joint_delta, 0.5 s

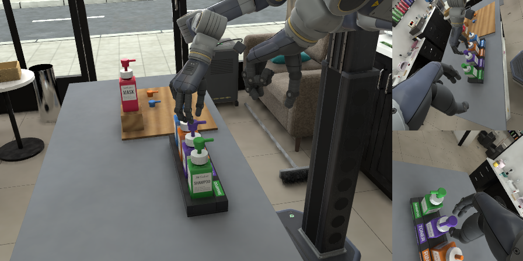R joints -7 72 -74 78 44 -73 42, 474 187 210, 0 0 -100, 77 64 0, 30, tips 15 24 124, 24 68 125, 6 69 125, -10 43 56, -22 42 51. L joints 92 97 -75 78 129 -93 -67, 382 446 352, 0 0 -100, -49 87 0, 54, tips 16 -12 125, 24 -82 126, 6 -81 125, -10 -40 66, -22 -39 60. Torso joints 649. Base. Camera 683 1043 627, -22 -86 -46, -96 26 -3

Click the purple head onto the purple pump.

R527488494561489472521509t500496500i499505500m500505500r500498508l500498507 L500500500499500500499499t500501500i500500500m499500500l500500500 B500500500
